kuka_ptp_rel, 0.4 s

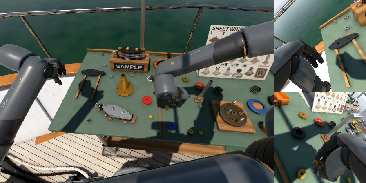R joints 94 66 -115 120 -113 85 -28, 410 -252 73, 0 0 -100, 25 -97 0, 13, tips 17 33 124, 25 62 125, 6 62 124, -14 43 57. L joints 19 43 -14 116 31 -85 32, 586 281 167, -1 2 -100, -100 0 1, 46, tips 17 -15 124, 26 -78 125, 6 -78 125, -13 -40 67. Torso joints 714. Base. Head -10 54. Camera 121 -13 609, 58 -10 -81, -17 -99 0

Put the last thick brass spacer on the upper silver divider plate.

R: PTP_REL {A1 3.07, A2 -13.50, A3 5.54, A4 -2.57, A5 3.01, A6 2.83, A7 -1.79}
R: GRIP(0.2)
L: PTP_REL {A1 -4.11, A2 2.39, A3 5.16, A4 -3.59, A5 3.65, A6 5.10, A7 -6.22}
L: GRIP(46.8)
SET_base({forward 0.1, left 0.0, turn_left 0.05})
